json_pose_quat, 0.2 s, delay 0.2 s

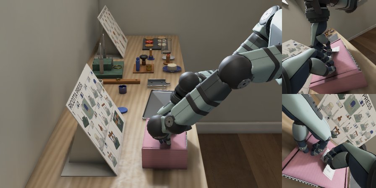R 502 86 954, -15 5 -99, 94 -31 -16, 0, tips 13 39 101, 17 46 104, 4 47 106, -10 43 102. L 506 142 945, -27 -31 -91, -25 94 -25, 6, tips 13 -30 104, 17 -49 105, 4 -49 105, -10 -49 103. Base. Camera 551 1380 1638, 3 -92 -39, -100 -3 -2
{"right": {"position": [0.502, 0.086, 0.954], "rotation": [0.065, -0.808, -0.584, 0.048], "gripper": 0.000, "thumb": [0.013, 0.039, 0.101], "index": [0.017, 0.046, 0.104], "middle": [0.004, 0.047, 0.106], "ring": [-0.010, 0.043, 0.102]}, "left": {"position": [0.506, 0.142, 0.945], "rotation": [0.153, 0.105, -0.972, 0.145], "gripper": 0.006, "thumb": [0.013, -0.030, 0.104], "index": [0.017, -0.049, 0.105], "middle": [0.004, -0.049, 0.105], "ring": [-0.010, -0.049, 0.103]}, "base": [0.000, 0.000, 0.000]}

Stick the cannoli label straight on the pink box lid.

{"right": {"position": [0.502, 0.084, 0.959], "rotation": [0.064, -0.808, -0.583, 0.048], "thumb": [0.019, 0.061, 0.088], "index": [0.017, 0.032, 0.098], "middle": [0.004, 0.031, 0.097]}, "left": {"position": [0.504, 0.142, 0.938], "rotation": [0.159, 0.107, -0.971, 0.142], "index": [0.017, -0.048, 0.105], "ring": [-0.011, -0.054, 0.104]}}
